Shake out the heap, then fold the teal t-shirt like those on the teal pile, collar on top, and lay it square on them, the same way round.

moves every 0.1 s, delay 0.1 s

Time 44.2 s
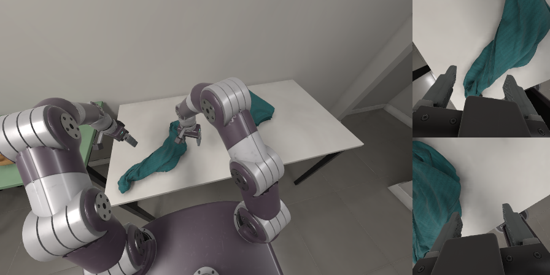C552 R484654364501600508597501474070e514552315 L409645358507598520593501464081e431552293

R489507493498518500500
R490507493499518500500
R490508494500518501500
R490508494500518501500
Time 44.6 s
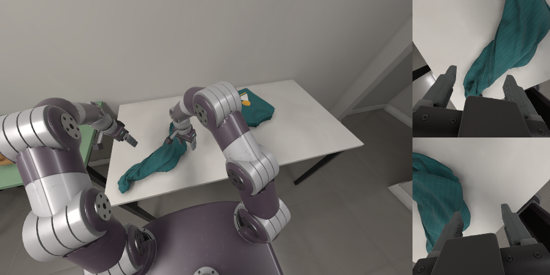C552 R479658361503600505586500449066e510555316 L409645358507598520593501464081e431552293

R490509494500518501500
R490510494499518501500
R490511495500519501500
R490512494500519501497
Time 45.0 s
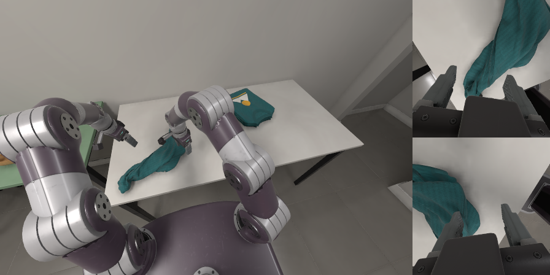C552 R475662359503600503569500428066e506559317 L409645358507598520593501464081e431552293

R490513494500518501500
R490512495500518501500
R491513494500518501500
R491514494500518502500
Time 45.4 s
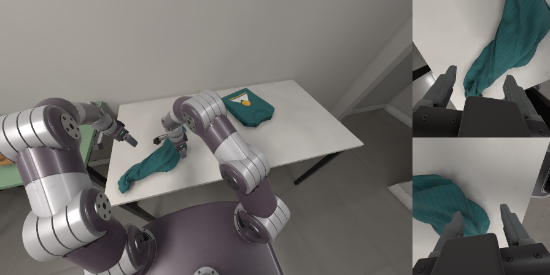C552 R470667357503600502547500412063e502563318 L409645358507598520593501464081e431552293

R491515495500518502500
R491515495500518501500
R491516495500518501500
R491516495500518501497
